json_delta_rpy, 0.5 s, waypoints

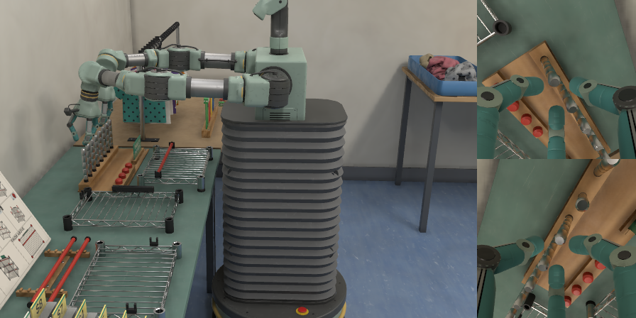R 711 -85 197, 22 0 -98, -98 2 -22, 30, tips 0 -23 147, 20 12 147, -20 12 147. L 711 125 194, 22 0 -98, 98 0 22, 30, tips 0 24 147, 20 -12 147, -19 -11 146. Base. Camera 82 2046 850, 4 -94 -35, -100 -4 0

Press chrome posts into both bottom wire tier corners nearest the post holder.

{"right": {"position": {"x": 3.2, "y": 2.6, "z": -0.6}, "rotation": {"roll": -0.4, "pitch": -0.4, "yaw": 0.9}, "thumb": {"thumb_x": 0.0, "thumb_y": -0.7, "thumb_z": 0.0}, "index": {"index_x": -0.1, "index_y": -0.4, "index_z": 0.1}, "middle": {"middle_x": 0.1, "middle_y": -0.4, "middle_z": 0.1}}, "left": {"position": {"x": 2.8, "y": 1.8, "z": 0.2}, "rotation": {"roll": 0.1, "pitch": -0.3, "yaw": 0.2}, "thumb": {"thumb_x": 0.0, "thumb_y": 0.7, "thumb_z": -0.7}, "index": {"index_x": -0.3, "index_y": 0.3, "index_z": 0.1}, "middle": {"middle_x": -0.4, "middle_y": -0.1, "middle_z": 0.1}}, "base": {"forward": -0.1, "left": 0.1, "turn_left": 0.0}}
